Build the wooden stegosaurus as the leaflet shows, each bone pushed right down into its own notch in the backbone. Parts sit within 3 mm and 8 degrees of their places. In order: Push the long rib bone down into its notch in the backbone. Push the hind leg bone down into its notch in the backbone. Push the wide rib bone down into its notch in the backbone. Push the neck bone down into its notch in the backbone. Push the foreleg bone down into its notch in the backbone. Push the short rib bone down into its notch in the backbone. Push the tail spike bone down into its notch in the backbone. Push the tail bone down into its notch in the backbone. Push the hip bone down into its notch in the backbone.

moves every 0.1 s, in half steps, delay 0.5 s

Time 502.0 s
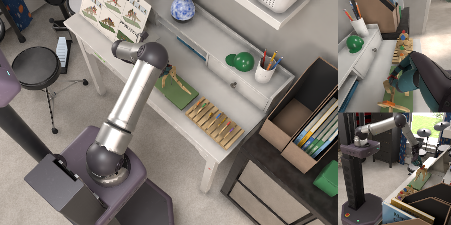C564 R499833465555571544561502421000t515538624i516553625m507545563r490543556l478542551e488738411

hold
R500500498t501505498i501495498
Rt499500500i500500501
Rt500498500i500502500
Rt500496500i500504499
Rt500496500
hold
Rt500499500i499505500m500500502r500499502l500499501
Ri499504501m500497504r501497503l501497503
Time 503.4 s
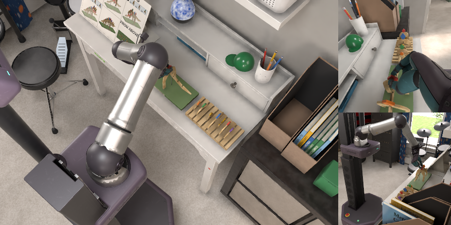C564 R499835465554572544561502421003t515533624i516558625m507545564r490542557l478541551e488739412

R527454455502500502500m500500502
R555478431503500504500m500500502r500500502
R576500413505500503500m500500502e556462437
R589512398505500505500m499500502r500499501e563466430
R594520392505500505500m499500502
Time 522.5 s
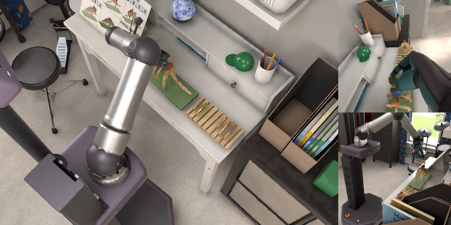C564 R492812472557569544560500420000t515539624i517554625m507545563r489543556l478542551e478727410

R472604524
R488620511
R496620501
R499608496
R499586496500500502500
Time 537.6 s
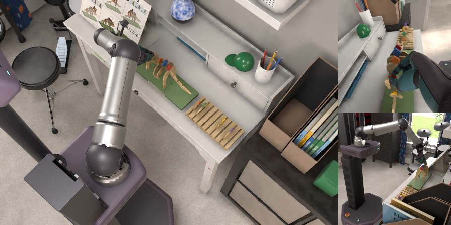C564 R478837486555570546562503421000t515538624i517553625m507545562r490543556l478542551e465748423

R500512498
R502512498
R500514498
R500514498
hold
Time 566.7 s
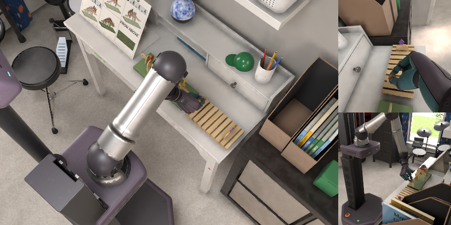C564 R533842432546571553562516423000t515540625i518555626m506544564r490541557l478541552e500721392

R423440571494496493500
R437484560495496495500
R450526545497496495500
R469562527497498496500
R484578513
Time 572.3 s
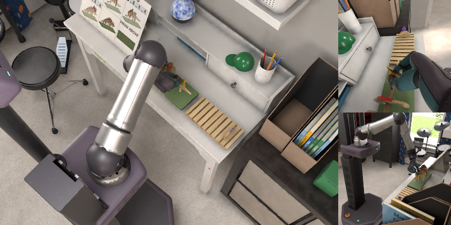C564 R509843456551571549562509422000t517538624i516558625m506545563r490542556l478541551e486733410

R500492498t496494501i500501501r500500502
R500488498m500500502r500500502
R499486496t496496501r500500502l500500502
R499490496t496497501i500499500r500500502
Rt497499500l500500502
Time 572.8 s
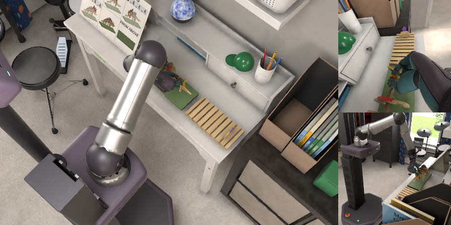C564 R509843456551571549562509422005t517533623i516561625m506544572r490540562l478539556e486733410

Rt498501500
Rt498502500
Rt499503500
Rt499504500
Rt499505499
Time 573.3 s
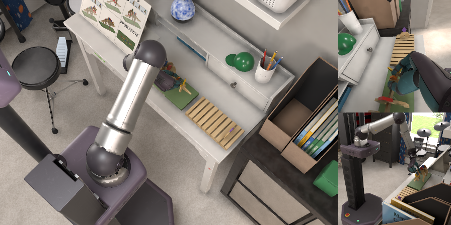C564 R509842456551571549562509422009t514528625i516561626m506544574r490540566l479539560e486732409

Rt501503499i501493500
hold
Ri501493500
Rt501502500i500496499
Rt501507498i501493497m500500499r500500499l500500499
Rt502512497i502489495m500500497r500500497l501500497
Rt501512497i502489496
Rt500506499i501493498m500500497r500500497
Rm500500497r500500497l500500497
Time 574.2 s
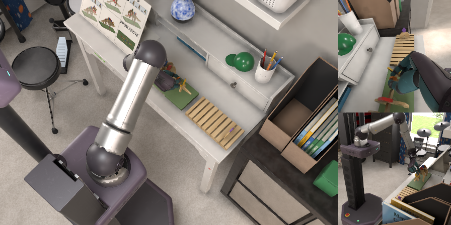C564 R509842456551571549562509422002t515532624i516555626m506544574r490540566l479539560e486732409

R500500498i501492497m500500497
R500504498m500500497r500500497
Rt501506498m500500497r500500497l501501498
R500504498t501507498i502491497m500500497l501501498
Rt501508497i502490496m500500497r500501498l500501498
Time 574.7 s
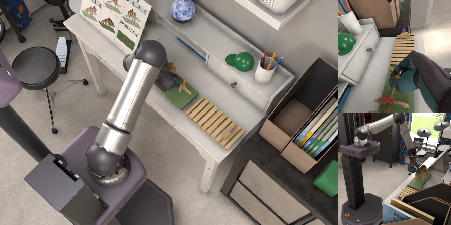C564 R509842456551571549562509422000t515537624i517553625m506544571r490540563l479539557e486732409

Rt501509497m500500497r499501498
Rl500501499
Rm500501498r499501499l500501499
hold
Rt501506498i501493497
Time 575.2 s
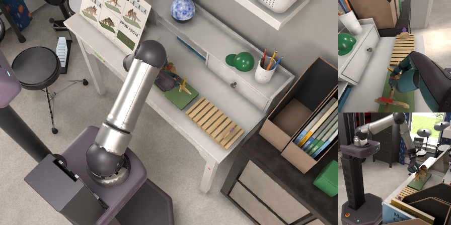C564 R509842456551571549562509422000t515537624i517552625m507544565r491540558l479540552e486732409

Rt500502499i500497499m500499500
Rt500499500i500501500m500499501r500499500
Rt500497500i500503500
Rt500496500i500503500
hold
Rt500501500i500502500
Rt500502500i500501500
R499496496i499503500m500500501r500500501l500499501
R494482489t500500501i499504500m500498503r500500502l500500503
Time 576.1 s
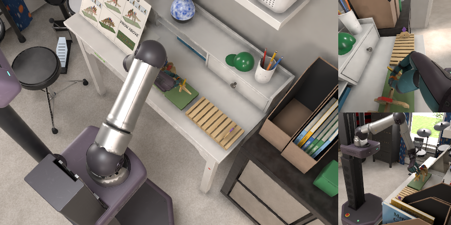C564 R509842456551571549562509422000t515534624i517555625m507544564r490541557l478541551e486733409

R486468481t500499501m500499507r500501505l500499503
R487454476m500501505r500500504l501498504
R498452470i499501500m500500504l501498505
R525464452m500500502r500500502
R551480430502502500500t500499500m500499503r500500502l500500503
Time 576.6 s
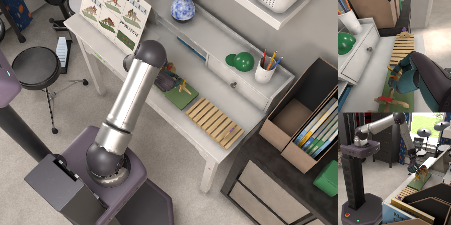C564 R508842456551571549562509422001t515534624i516558625m507544565r490540558l478541552e486732409

R575496409504502499500r500500502
R588504396506502499500m500500502r500500502
R593506389508500498500m500501502r500500502e550474445
R594506384508500498500r500500502
R594506384508500498500
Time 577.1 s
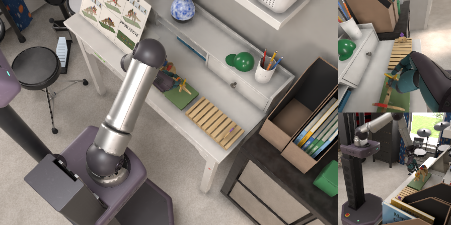C564 R510834449551571549562509422003t515533625i516560625m507543571r490541563l479539558e487724403

R594508384508502498500
R595508386508502498500
R594508384508502498500
R594506384508502498500
R595506386
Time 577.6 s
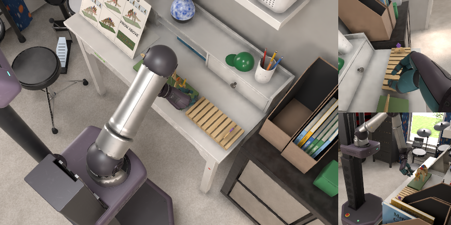C564 R528835427552567552562512422004t515533625i516560625m507543574r490540566l478539559e496718392

R586506394506500499500
R576508406
R557522431504500499500
R538536459
R524548489
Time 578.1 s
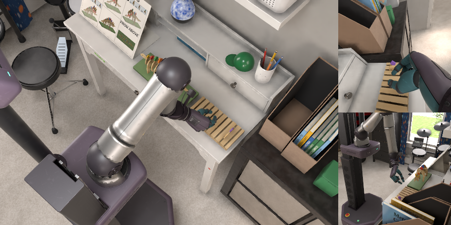C564 R548837404554564555561516422004t515533625i516560625m507543574r490540566l478539559e506716380

R518548507
R510536510
hold
hold
hold
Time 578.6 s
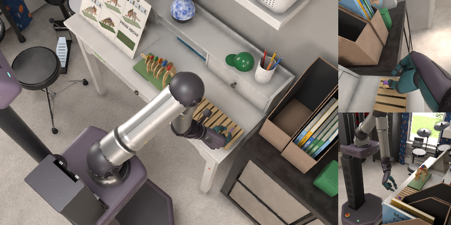C564 R559842391554563557561517423004t515533625i516560625m507543574r490540566l478539559e515721372

hold
R506510509
R514520518502500498500
R517528525
R518530527
R515524523
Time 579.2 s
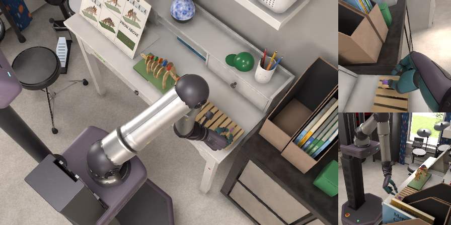C564 R561847392554562557561517423004t515533625i516560625m507543574r490540566l478539559e517726374

R512520518
hold
hold
hold
hold
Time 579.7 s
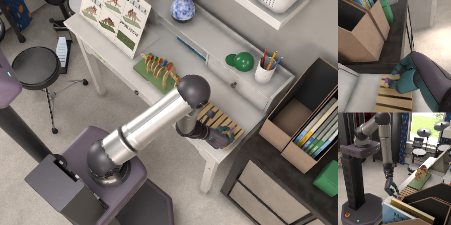C564 R564851397554562557561517423004t515533625i516560625m507543574r490540566l478539559e519731377

Rt500506500i501496500
hold
hold
Rt500502499i500496500
Rt500500499i500496500
Ri500496500
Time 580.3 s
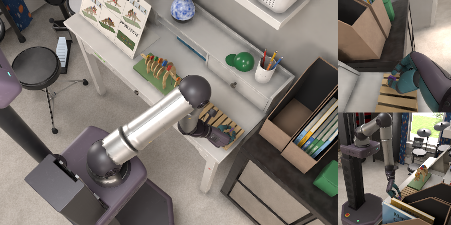C564 R565853398554562557561517423003t515533625i516560625m507543574r490540566l478539559e519733378

R502498498i501496500
R502488498t500506499i500497499m499500499
R504474497t501511497i501493497m500500497r500500497l501501498
R503454495t501513496i501491496
R505444493m500500497r500500497l501501497
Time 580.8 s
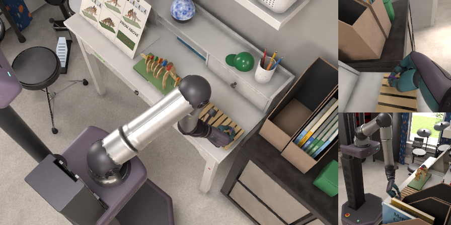C564 R565853398554562557561517423000t515536624i516554626m507543574r490540566l478539559e519733378

R503454493i502489496m500500497r500500497l501500498
Rm500500497l500500498
Rm500500497r500500497l500500498
Rm500500497r500500497l500500498
hold
